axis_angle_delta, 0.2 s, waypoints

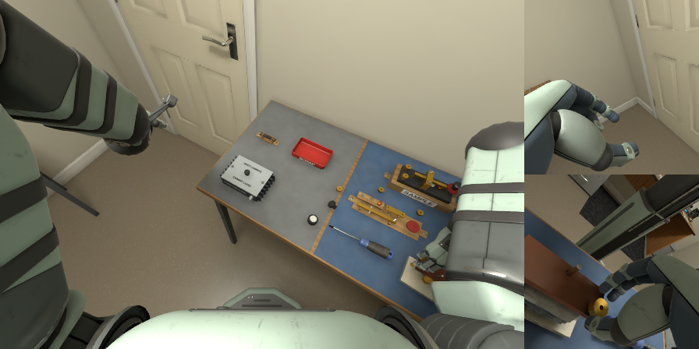R 259 -450 85, 0 0 -100, -66 75 0, 28, tips 13 19 104, 20 59 106, 6 59 105, -8 34 55. L 540 260 330, 53 -19 -83, -56 -81 -18, 18, tips 13 -18 105, 13 -61 106, 6 -37 62, -9 -34 55. Base. Head 0 58. Camera 122 -3 747, 53 0 -85, 0 -100 0

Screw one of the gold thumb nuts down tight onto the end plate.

right position: 0.1 -0.1 -0.2; rotation: -0.71 0.27 -0.66 0.1; gripper: 1.9; thumb: 0.0 0.5 0.0; index: 0.0 -0.6 0.0; middle: 0.0 -0.5 0.0; ring: 0.0 0.0 0.0
left position: 0.1 0.1 -0.1; rotation: -0.92 0.26 0.30 0.1; gripper: 1.8; thumb: 0.0 0.0 0.0; index: 0.0 -0.1 0.0; middle: 0.0 0.0 0.0; ring: 0.0 0.0 0.0
head: -0.1 -0.1
